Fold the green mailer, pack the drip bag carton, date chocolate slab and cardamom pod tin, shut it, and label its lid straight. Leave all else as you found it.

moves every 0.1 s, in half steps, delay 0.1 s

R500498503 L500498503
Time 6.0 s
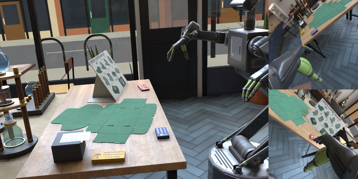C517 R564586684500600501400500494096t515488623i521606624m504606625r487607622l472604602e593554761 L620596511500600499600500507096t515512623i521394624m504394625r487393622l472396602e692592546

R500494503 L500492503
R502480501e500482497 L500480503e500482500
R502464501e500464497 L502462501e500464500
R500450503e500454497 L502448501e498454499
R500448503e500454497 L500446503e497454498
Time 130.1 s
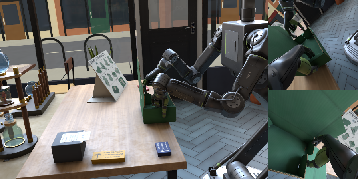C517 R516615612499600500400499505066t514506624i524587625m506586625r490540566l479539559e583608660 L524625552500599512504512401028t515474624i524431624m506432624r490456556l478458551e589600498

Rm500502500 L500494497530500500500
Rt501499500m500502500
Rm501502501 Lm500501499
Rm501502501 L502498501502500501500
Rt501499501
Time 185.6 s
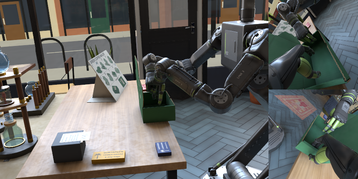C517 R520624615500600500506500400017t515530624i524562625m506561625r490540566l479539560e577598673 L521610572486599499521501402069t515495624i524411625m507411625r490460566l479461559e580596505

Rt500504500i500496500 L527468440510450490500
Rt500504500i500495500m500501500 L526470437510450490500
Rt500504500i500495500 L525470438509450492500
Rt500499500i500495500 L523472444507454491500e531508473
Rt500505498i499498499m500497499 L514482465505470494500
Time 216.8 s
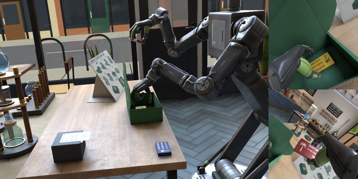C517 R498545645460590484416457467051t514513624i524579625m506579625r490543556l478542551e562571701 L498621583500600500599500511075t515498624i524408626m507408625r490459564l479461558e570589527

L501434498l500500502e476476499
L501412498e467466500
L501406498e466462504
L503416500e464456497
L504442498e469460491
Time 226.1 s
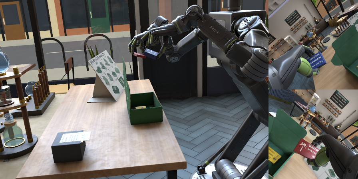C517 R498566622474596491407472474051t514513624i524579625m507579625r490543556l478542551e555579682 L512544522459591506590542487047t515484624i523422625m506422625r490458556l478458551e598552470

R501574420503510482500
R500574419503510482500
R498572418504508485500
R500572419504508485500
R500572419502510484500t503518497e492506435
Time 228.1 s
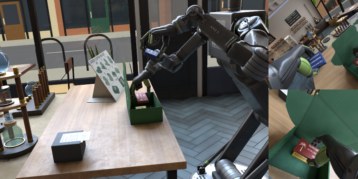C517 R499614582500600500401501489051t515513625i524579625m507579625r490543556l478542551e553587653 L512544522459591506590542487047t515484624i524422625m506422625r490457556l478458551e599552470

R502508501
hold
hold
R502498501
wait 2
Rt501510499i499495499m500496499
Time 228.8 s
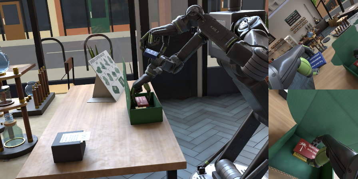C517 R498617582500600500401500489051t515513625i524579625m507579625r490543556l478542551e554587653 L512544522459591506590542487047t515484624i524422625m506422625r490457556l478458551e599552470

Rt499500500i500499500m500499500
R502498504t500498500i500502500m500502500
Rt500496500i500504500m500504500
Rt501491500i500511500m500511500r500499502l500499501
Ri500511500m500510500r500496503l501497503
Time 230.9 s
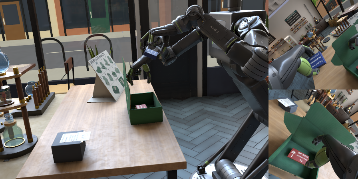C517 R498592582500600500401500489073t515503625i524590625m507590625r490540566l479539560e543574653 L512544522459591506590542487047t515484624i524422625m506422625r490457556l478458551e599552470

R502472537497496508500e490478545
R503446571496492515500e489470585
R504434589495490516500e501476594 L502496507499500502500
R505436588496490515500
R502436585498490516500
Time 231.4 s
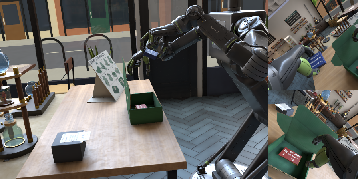C517 R498579598489599496402489482073t515503625i524590625m507590625r490540566l479539560e543569672 L512544523458591506590542487047t515484624i524422625m506422625r490457556l478458551e598552470

R502436582497490518500
R504436584495490516500
R502438585496490515500
R502438585496490515500
R502438585496490515500
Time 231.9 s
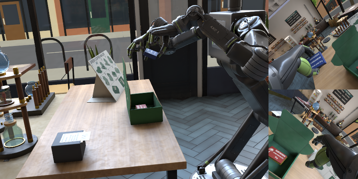C517 R498563620475596491407473474073t515503625i524590625m507590625r490540566l479539560e551563694 L512544522458591506590542487047t515484624i524422625m506422625r490457556l478458551e599552470

R504438584495490516500
R504438584497490518500
R504438584498490516500
R503442578496492515500
R502462550
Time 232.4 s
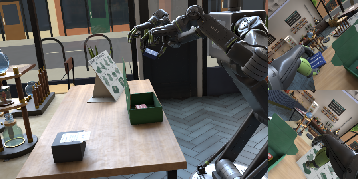C517 R498546642462591485415459467073t515503625i524590625m507590625r490540566l479539560e567555714 L512544523458591506590542487047t515484624i524422625m506422625r490457556l478458551e599552470

R502486517498498503500
hold
hold
hold
hold
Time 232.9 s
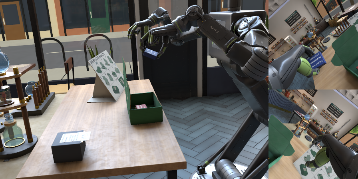C517 R498545644461590484416457467073t515503625i524590625m507590625r490540566l479539560e569554715 L512544523458591506590542487047t515484624i524422625m506422625r490457556l478458551e599552470

L496528535501496493500
L486562567500492487500
L481576584499492484500
L482574582499490484500t500483497m501508498
L483572581498490483500
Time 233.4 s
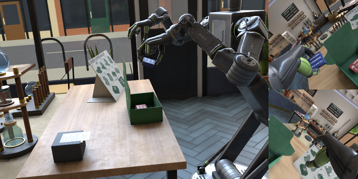C517 R498545644461590484416457467073t515503625i524590625m507590625r490540566l479539560e569554715 L508560538468595504595532493047t515484624i524422625m506422625r490457556l478458551e584560480

L486572580498490483500
L484572579499490484500
L484574579499492484500
L483574578499492484500
L483574578499490484500
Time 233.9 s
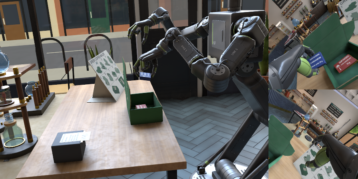C517 R498545645461590484416457467073t515503625i524590625m507590625r490540566l479539560e569554715 L504578558482598501598518500047t514484624i524422625m507422625r490457556l478458551e572569495

L483574578499490484500e464524576
L483574578499490484500t502483497e468520577
L483572578499490484500e474520579
L485568572500492487500
L491540544501496493500
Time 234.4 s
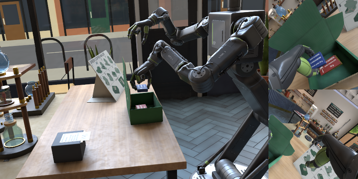C517 R498545645461590484416457467073t515503625i524590625m507590625r490540566l479539560e569554715 L499601581499600499599501510047t515484624i524422625m507422625r490457556l478458551e561576520

L500512513
hold
hold
hold
hold
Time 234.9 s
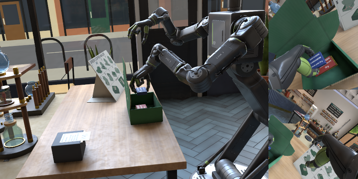C517 R498545644461590484416457467073t515503625i524590625m507590625r490540566l479539560e569554715 L499603583500600500599500511047t515484624i524422625m507422625r490457556l478458551e561577522

Lt503482497m499508498
L501498498
hold
hold
L500484500
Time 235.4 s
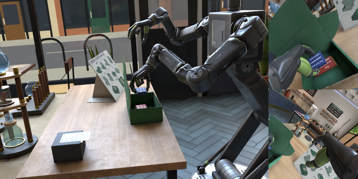C517 R498545645461590484416457467073t515503625i524590625m507590625r490540566l479539560e569554715 L499603583500600500599500511047t516484624i524422625m507422625r490457556l478458551e561577522

L499482502
L499520502
L501566498
L502564497
L502534497
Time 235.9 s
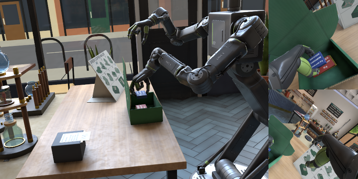C517 R498545645461590484416457467073t515503625i524590625m507590625r490540566l479539560e569554715 L498611583500600500599500511047t516484624i524422625m507422625r490457556l478458551e564580523

L503512500t500482497
L503506500
hold
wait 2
L502498497t501491499i499505499m500504499
Lt501500500i500501500m500501500
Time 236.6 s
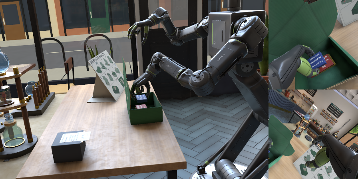C517 R498545645461590484416457467073t515503625i524590625m507590625r490540566l479539560e569554715 L498614583500600500599500511047t515484624i524422625m507422625r490457556l478458551e564581523

Lt500502500i500498500m500498500
Lt500504500i500496500m500496500
Lt499510500i500489500m500489500r500501502l500501501
Lr500500504l501502505
Lt500506500i500494500m500494500r500502506l500501503
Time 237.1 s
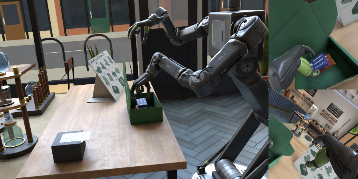C517 R498545645461590484416457467073t515503625i524590625m507590625r490540566l479539560e569554715 L498614583500600500599500511056t515489624i524417625m507417625r490457556l478458551e564581523

Li500499500r500501503l501502504
Lr500503504l501502503
Lr500502503
L501484498r500501503l500500502
L501462498r500500502
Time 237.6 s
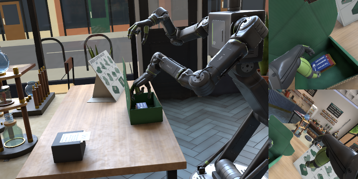C517 R498545645461590484416457467073t515503625i524590625m507590625r490540566l479539560e569554715 L498614583500600500599500511069t515495624i524411626m507411625r490461564l479462557e564581523

L503434500l500500501e477470500
L503412500r500500502l500500502
L501406498
L501416498e468448498
L502440497e473450492
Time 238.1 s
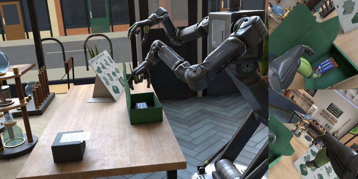C517 R498545645461590484416457467073t515503625i524590625m507590625r490540566l479539560e569554715 L498594583500600500599500511069t515495624i524411626m507411625r490460566l478461560e557571523

Le486474495
L504494498
hold
hold
R503502500e498510496 L501502498
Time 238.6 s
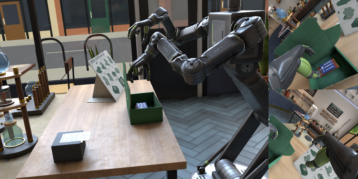C517 R498545645461590484416457467073t515503625i524590625m507590625r490540566l479539560e569554715 L498589583500600500599500511069t515495624i524411626m507411625r490460566l478461560e556567522

R501516498e496522495 L501516498e500516503
R502532497e498534499 L501534498e500532503
R504542498e500542500 L503544500e500544503
R504542498e498544499 L504542498e499544502
R501532498502500501500e495540496 L504532498e499538502
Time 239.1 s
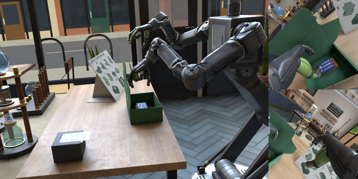C517 R498554645461590484416457467073t515503625i524590625m507590625r490540566l479539560e569564715 L498598583500600500599500511069t515495624i524411626m507411625r490460566l478461560e556576522

R501518498e495524496 L501516498e499522502
L501504498
hold
hold
R504498498
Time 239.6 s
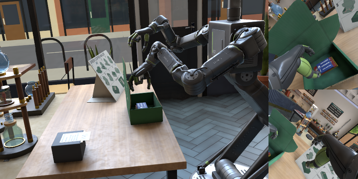C517 R498556645460590484416457467073t515503625i524590625m507590625r490540566l479539560e569567715 L498600583500600500599500511069t515495624i524411626m507411625r490460566l478461560e556579522

Ri500499500m500499500 Lt500499500m499501500
R492508471500510490500t500511500i500488500m500488500 L504482475514500508500t500488500i500511500m499512500
R475522428501528476500 L509458439535500520500
R465528392502538468500t500510500i500488500m500488500 L513444411549500528500t500489500i500511500m500512500
R464528383504542468500t500509500i500488500m500488500 L513440404554502529500t500490500i500511500m500511500
R465532427486532476500t500509500i500495500m500495500 L514440410555500530500t500492500i500506500m500505500
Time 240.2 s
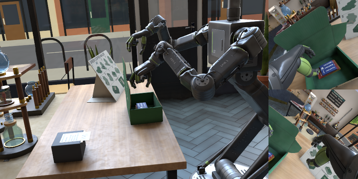C517 R492562629475596491405474485049t515514625i524578625m507578625r490540566l479539560e546567691 L499591571485595526598513512045t515483624i524423626m506424625r490460566l478461560e570585501

R463538492454514494500t500509500i500495500m500495500 L515438415554500532500t500498500i500506500m500505500
R459546539434504507500t501504499i500496499m500496499l500500499 L516438421553500533500t500497500
R460548552427502512500t502517496i499488498m499488497r500500498l500500498 L513440424552500530500t500497499i500504499m500503499r500499499l500500499
R459550547427500512500t501507498i500497499m499497499r499500500l500500499 L491464417540496521500t500488497i499507498m500506498r500500497l501499498e580494453
R457552540429500511500t501517496i499493499m499493498r500500498l500500498 L460498411521490506500t500499500i500501500m501500500r500499500l501500500e534484473
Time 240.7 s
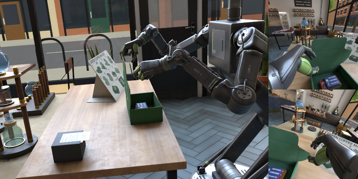C517 R482573628476583450403475506022t516529623i523565624m506565624r490540565l479539559e562585699 L502575550461565565592532523030t515476624i524431625m506431625r490460566l478461559e598588482

R466540531445502508500t499493502i501505501m500505502r500500501l500500501 L439520412508486493500i500498501m500499501r500500501
R485518516 L434522416505484491500m500497501l500500501
R499500504493502502500 L454516439503488492500
Rr500500501 L484506472
hold
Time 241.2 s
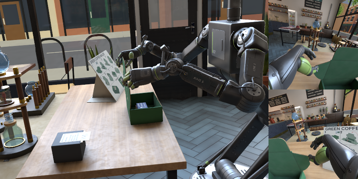C517 R475579632472562427405474515028t515526624i524569625m506569625r490540566l479539559e570592700 L488578530457562565590526534030t515475624i524431626m506431625r490460566l479461559e597585480

L503498502
hold
R499516484 L498514519
R498538460502500501500 L494538544499498502500
R499550449 L492550557
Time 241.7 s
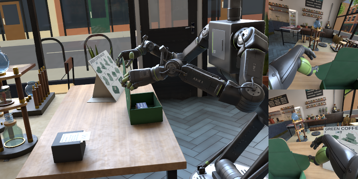C517 R476581630472562427405474515030t515524624i524569625m506569625r490540566l479539559e570595697 L487581532456562565590526535030t515476624i524431626m506431625r490460566l479461559e595588483

R502544451 L491542551
R506526466 L494526534
R505510486 L501510516
hold
hold
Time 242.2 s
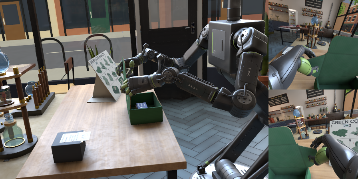C517 R476590621471562427405474515030t515524624i524569625m506569625r490540566l479539559e571599692 L485589541456562564590527536030t515476624i524431626m506431625r490460566l479461559e594594489

Rt500502500m500499500 Lt500498500i500502500m500501500
Rt500506500i500496500m500495500 Lt500494500i500506500m500505500
Li500506500
Rt500505500i500496500m500495500 Lt500495500i500507500m500505500
Rt500504500i500496500m500495500 Lt500496500i500507500m500505500
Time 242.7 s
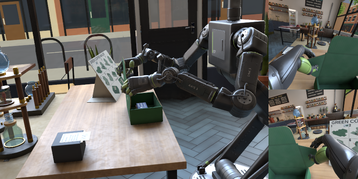C517 R476590621471562427405474515020t515530624i524565625m506564625r490540566l479539559e571599692 L485589541456562564590527536019t515470624i524437626m506435625r490460566l479461559e593594489

Rt500504500i500496500m500495500 Lt500496500i500506500m500505500
Rt500504500i500496500m500495500 Lt500496500i500507500m500505500
Rt500504500i500496500m500495500 Lt500495500i500507500m500505500
Rt500504500i500496500m500495500 Lt499495500i500507499m500505500
Rt500504500i500496500m500494500 Lt499495500i500504499m500505500
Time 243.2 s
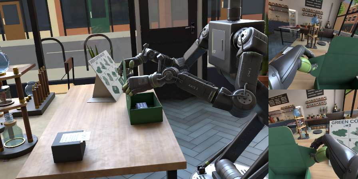C517 R476590621471562427405474515008t515535625i524560625m506557626r490540566l479539559e571599692 L485589541456562564590527536004t515464625i524446626m506443625r490460566l479461559e593594489

Rt500499500i500495500m500494500 Lt500495500i500502499m500505500
Ri500495500 Lt500499500i499502500m500503500
Ri500495500m500499499 Lt501492497i498507498m500502498r500500499l500500499
Ri500495500 Lt501485494i497511496m500505496r500500497l500500497
Rt500507498i499499499m500497498 Lt502479491i497513494m499507495
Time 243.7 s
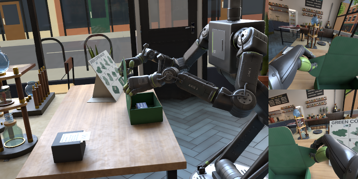C517 R476590621471562427405474515004t515534625i524553626m506552625r490540566l479539559e571599692 L486589541456563564590527536000t515462625i524448626m506448624r490460565l479461558e593594489

Rt501515496i498496498m500493497r500500497l500500498 Lr500500497
Rt502521492i498494496m499490495l501500497 Lt502480492i497512495m499507497r500500497l501499498
Ri498493497m499490495r500500497 Ll501499498
Ri498492497m499489495r500500497l501501497 Lr500500497l501499498
R502496501t501517494r500500497 Lr500500497l500500498
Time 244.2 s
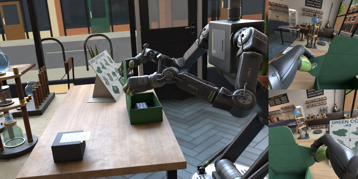C517 R476590621471563427405474515000t515538624i523552625m506551625r490540563l479540556e571599692 L485589541456563564590527536000t515461624i524448626m506448624r490460561l479460555e593594489

Rl500500498
Rr500500497l500500498 Lr500499497l500500498
hold
R506498499500504500500 L504498501500498500500
R518498499499518494500t502519493i499494497m499490494r500501498l500501498 L515498504502484494500i496513495m500506497r499499499l500499499
R532498497496532489500 L527498508506470489500
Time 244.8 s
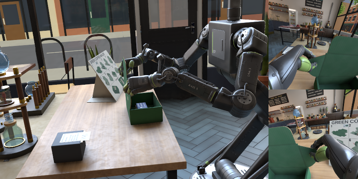C517 R476590621470563428405474517000t515538624i523551625m507551625r490540559l479540553e572601690 L486589541455563564589526537000t515461624i524448626m506448624r491459557l479460552e594595490

R538498497495538486500 L533498510507462488500
R538496494495540486500m497488494r499501499l500501499e509534449 L531500512509462489500r500499499l500499499
R534498489491540488500 L528502516510462490500
R532502484489538489500t502518493i499496498m496486492 L526504522513464490500m499509496r500499499
R532504482486536489500t504517493r500501499 L528502526516464492500
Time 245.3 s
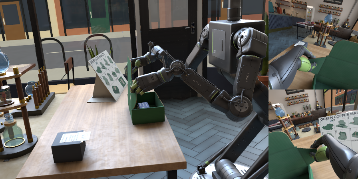C517 R484590621453564439415486551000t514539624i523551624m509553626r490541557l478542551e575610676 L493590542442564550573513567000t513460624i523449626m506446625r490458556l478458551e593605503

R532504479485536491500 L528504529516464492500
R531506476482536491500e509522429 L524506534518464496500e489528567
R529508472481538492500e504512442 L520508536520464500500t505483493i498512495m500510495e492526569
R525510471481538495500e496504459 L520510536520462500500e494524574
R524510473478538498500m500489494r500501500e499504459 L520512536520462500500e489514560
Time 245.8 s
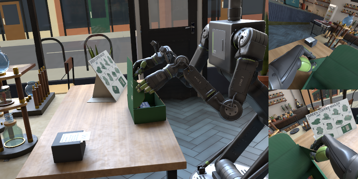C517 R492591616437558449437501578000t514538624i523552624m505550624r490542556l478542551e577615661 L498590548428558537545499589000t514460624i523449626m506446625r490457556l478458551e591613520

R521512476479536501500 L516512535520464503500e489508547
R520512475478536503500 L511512534521466506500e495510552
R518512471478534503500m497487493 L511514534521466509500e501514564
R519516472479530507500 L514518531519470512500t503480492i497511495m499507497e512516557
R529532482485518519500 L523532523511482521500e547522518
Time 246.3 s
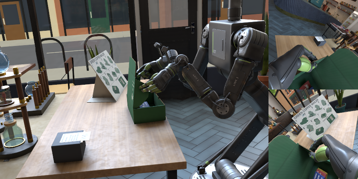C517 R496593612420547463467517593000t516538624i523552624m507552625r490543556l478542551e581617646 L502592554414547520513483598000t515462624i524449626m507448624r490457556l478458551e591616534

R536546493491504531500 L531548516503494532500e579526480
R538554497495500536500 L535558514497498536500e589524467
R534558496497502536500 L531564512494498534500
R524554498504496534500 L521560506490504530500e572510472
R516546502510490530500 L516554499485508526500
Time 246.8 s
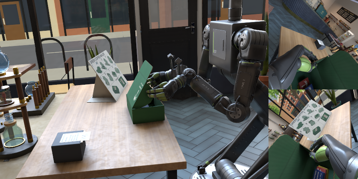C517 R504603612407519468470512595000t516538624i523552624m504551625r490543556l478542551e599622659 L511602556403519513510487599000t515462624i525450625m507447625r490457556l478458551e611621528

R511530506516492522500 L511540496479508517500
R506518505517496513500t502518494i499496499 L506528495478504508500
R503514502512496507500 L502520494486502502500
hold
hold
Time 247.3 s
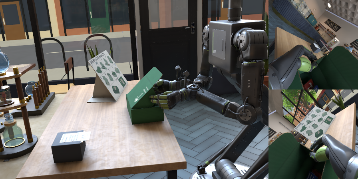C517 R507608614407508466465496594000t515538624i523552624m504551625r490543556l478542551e602621666 L513607555401507515515504599000t517462624i525449625m507449624r490457556l478458551e616620523

Rt501517493 Lt500479492m499505498
Rt500508497i500498499m501494497
Rt500499500i500501500m500501500
Rt500498500i500503500m499502500
Rt500496500i500505500m499504500
Rt500489500i501512501m499514500r500499502l500499502
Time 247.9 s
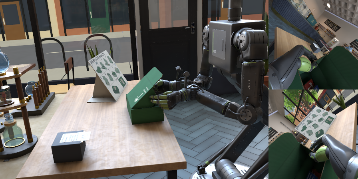C517 R507608613407508465465496593004t515536624i523555624m504554626r490543556l478542551e602621666 L513607555401507515515504599000t517462625i525449625m507449624r490457556l478458551e616620523

Rt500489500i501516500m500518499r500497504l501497504 L500508500
Rt500492500i500511501m502516499r500498506l501497508
Ri500505500m502506500l500498506
Rm502499500r500500502l500499506
Ri500499500r500500502l500500506
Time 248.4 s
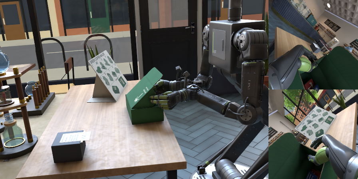C517 R507608613407509465464496593029t515525624i524569625m506570625r490541563l479538558e602621666 L513607555401508515515504599000t517462625i525449625m507449625r490457556l478458551e616620523

R497500500r500500502l500501506
R499500502r500500502 Lt499479492i496510496
R510498503r500500502l500501503
R525498504e513498510
R541498506l501500498e523498516
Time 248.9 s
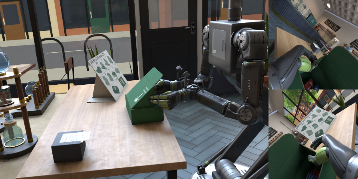C517 R509608614407509465465496593028t515525624i524568625m506569625r490541566l478539564e603621667 L513607555401507515515504599000t516462625i525449626m507449625r490457556l478458551e616620523

R554494506l500500496e535498517
R560478501514506495500e534502501
R563456491533512487500l500500498
R562442482543516483500
R562438479547516481500
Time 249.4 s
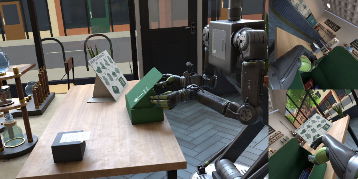C517 R526601613406522475470480593028t515525624i524568625m506569625r490541566l478539560e611622664 L513607555401507514515504599000t516462625i525449626m507449625r490457556l478458551e616620523

R560438478547516481500
R560440478549516482500
R538448474554504486500
R503460464557482491500e476500492
R477468457561468494500e458502515
